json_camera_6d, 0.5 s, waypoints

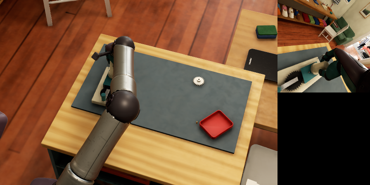R -104 -116 1880, 2 61 79, -36 -73 58, 23, tips 15 27 124, 24 65 125, 6 66 124, -10 43 56, -22 42 51. Base. Camera 1555, 0 -60 -80
{"arm": {"position": [-0.104, -0.116, 1.880], "rotation": [-0.934, 0.292, -0.205, -0.356, -0.734, 0.579], "gripper": 0.023, "thumb": [0.015, 0.027, 0.124], "index": [0.024, 0.065, 0.125], "middle": [0.006, 0.066, 0.124], "ring": [-0.010, 0.043, 0.056], "little": [-0.022, 0.042, 0.051]}, "base": [0.000, 0.000, 0.000]}

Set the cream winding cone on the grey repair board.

{"arm": {"position": [-0.101, -0.117, 1.880], "rotation": [-0.357, 0.743, -0.567, -0.934, -0.288, 0.211], "gripper": 0.008, "thumb": [0.016, 0.047, 0.119], "index": [0.023, 0.057, 0.123], "middle": [0.006, 0.059, 0.122], "ring": [-0.011, 0.043, 0.056], "little": [-0.021, 0.042, 0.051]}, "base": [0.000, 0.000, 0.000]}
